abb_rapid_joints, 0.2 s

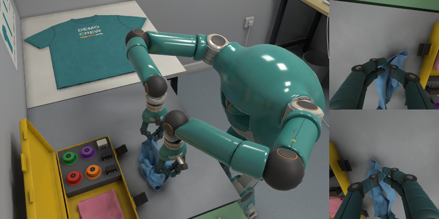R joints 126 55 -76 109 -82 90 94, 480 -60 857, 7 0 -100, -98 21 -7, 0, tips 0 -9 146, 12 4 146, -12 4 147. L joints 136 62 -92 108 -76 80 66, 503 104 855, 6 -1 -100, 99 -12 6, 0, tips 0 7 145, 12 -4 146, -12 -4 147. Torso joints 313. Base. Camera 789 584 1689, -35 -63 -70, -88 48 0
T_ROB_R: MoveAbsJ [126.2,54.8,-75.7,108.8,-81.8,90.2,94.3], vmax, fine, tool0;
T_ROB_R: g_MoveTo 0.0;
T_ROB_R: Set_thumb [0.0,-8.9,145.6];
T_ROB_R: Set_index [11.5,3.9,146.2];
T_ROB_R: Set_middle [-11.5,4.4,146.9];
T_ROB_L: MoveAbsJ [136.2,62.3,-91.9,107.7,-75.6,79.9,65.7], vmax, fine, tool0;
T_ROB_L: g_MoveTo 0.0;
T_ROB_L: Set_thumb [0.0,7.1,145.1];
T_ROB_L: Set_index [11.5,-3.7,146.3];
T_ROB_L: Set_middle [-11.5,-3.7,146.8];
Set_torso [313.4];
Set_base [0.0,0.0,0.0];

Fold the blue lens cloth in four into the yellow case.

T_ROB_R: MoveAbsJ [126.6,55.4,-75.3,109.2,-81.5,90.8,93.4], vmax, fine, tool0;
T_ROB_R: g_MoveTo 0.2;
T_ROB_R: Set_thumb [0.0,10.9,135.0];
T_ROB_R: Set_index [11.5,-10.4,138.7];
T_ROB_R: Set_middle [-11.5,-11.5,139.1];
T_ROB_L: MoveAbsJ [136.7,63.2,-91.5,108.2,-75.2,80.5,65.2], vmax, fine, tool0;
T_ROB_L: Set_thumb [0.0,-11.9,134.8];
T_ROB_L: Set_index [11.5,10.6,139.0];
T_ROB_L: Set_middle [-11.5,11.9,139.1];
Set_base [0.1,0.1,0.0];
